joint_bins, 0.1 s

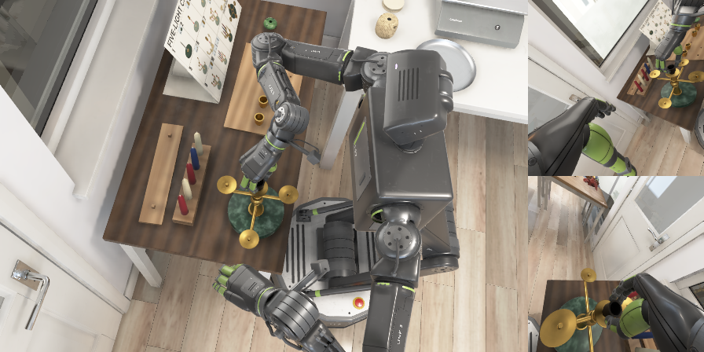R joints 73 26 -67 134 56 -92 56, 341 11 235, 1 0 -100, 74 67 1, 24, tips 16 27 124, 24 65 125, 6 67 125, -10 43 56, -22 42 51. L joints 71 78 -27 115 107 -94 1, 361 324 399, 0 0 -100, -76 64 0, 96, tips 15 12 123, 21 -106 124, 4 -106 125, -13 -107 122, -28 -104 102. Torso joints 405. Base. Camera 382 533 1448, -4 -41 -91, -100 -1 5

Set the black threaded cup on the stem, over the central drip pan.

127 135 132 119 151 148 82 81 128 126 128 128 130 128 128 130 128 128 128 128 128 128 128 128 128 128 128 128 128 128 255 128 128 128 128 128 128 128 128 128 128 128 128 128 128 128 128 128 128 128
